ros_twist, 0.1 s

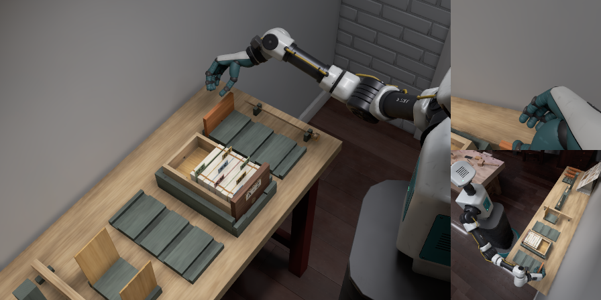R 627 -384 1017, 23 70 -68, 97 -24 8, 26, tips 15 26 124, 21 67 125, 4 68 125, -13 68 122, -28 70 109. Base. Camera 162 649 2123, 25 -58 -78, -94 -34 -6

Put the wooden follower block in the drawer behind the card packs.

twist: {linear: {x: 0.004, y: -0.004, z: -0.176}, angular: {x: 0.00, y: 0.00, z: 0.00}}
gripper: {position: 0.026}
thumb: {thumb_x: 0.000, thumb_y: 0.000, thumb_z: 0.000}
index: {index_x: 0.000, index_y: 0.000, index_z: 0.000}
middle: {middle_x: 0.000, middle_y: 0.000, middle_z: 0.000}
ring: {ring_x: 0.000, ring_y: 0.000, ring_z: 0.000}
little: {little_x: 0.000, little_y: 0.000, little_z: 0.000}
cmd_vel: {linear: {x: 0.000, y: 0.000}, angular: {z: 0.00}}
